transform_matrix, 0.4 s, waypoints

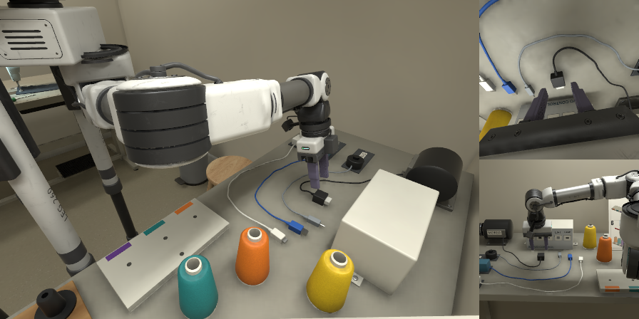R 723 -139 68, 18 -22 -96, 76 65 0, 46. Base. Camera 435 -561 436, 16 81 -56, 98 -18 1
matrix: -0.629 0.756 0.183 0.723 0.723 0.655 -0.219 -0.139 -0.285 -0.005 -0.958 0.068; gripper: 0.046
base: 0.000 0.000 0.000

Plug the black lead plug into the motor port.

matrix: -0.627 0.757 0.184 0.729 0.725 0.653 -0.219 -0.150 -0.286 -0.004 -0.958 0.016
